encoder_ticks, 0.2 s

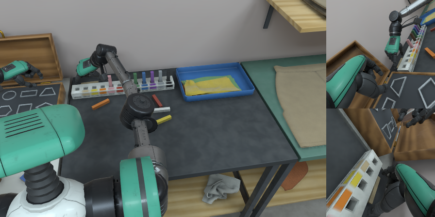R joints 107 6 -67 28 98 -67 -81, 783 -41 832, 38 -1 -92, 3 100 0, 66, tips 15 -8 124, 15 102 125, 6 43 75, -10 40 66, -21 39 59. L joints 129 54 -106 88 133 -30 -36, 695 144 926, 31 -36 -88, -58 67 -47, 12, tips 15 -28 125, 16 -67 126, 6 -43 74, -10 -40 66, -22 -39 59. Torso joints 92. Base. Camera -183 -200 1593, 69 -13 -72, -18 -98 1
3270,2121,1291,2366,3159,1288,1129,66,15,-8,124,15,102,125,6,43,75,-10,40,66,-21,39,59,3521,2668,845,3050,3561,1705,1641,12,15,-28,125,16,-67,126,6,-43,74,-10,-40,66,-22,-39,59,92,0,0,2048

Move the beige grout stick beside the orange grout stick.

3265,2120,1292,2365,3158,1293,1127,65,15,-8,124,15,102,124,6,43,75,-9,40,66,-21,39,59,3521,2668,845,3050,3561,1704,1640,12,15,-27,125,16,-67,126,6,-43,74,-10,-40,65,-21,-39,59,93,0,0,2048
